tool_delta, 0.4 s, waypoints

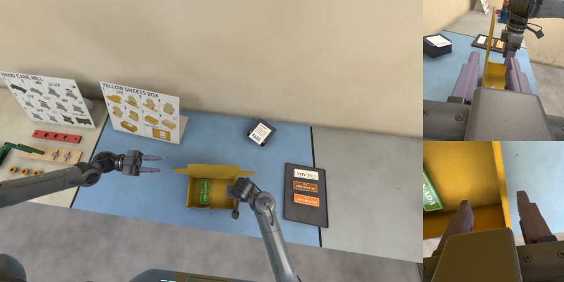R 108 823 55, -1 100 0, 100 1 -4, 58. L -213 655 156, 100 0 -4, -4 0 -100, 36. Base. Camera 944, 0 93 36, 100 0 0

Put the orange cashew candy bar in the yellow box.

R495666510500500546500 L500500500
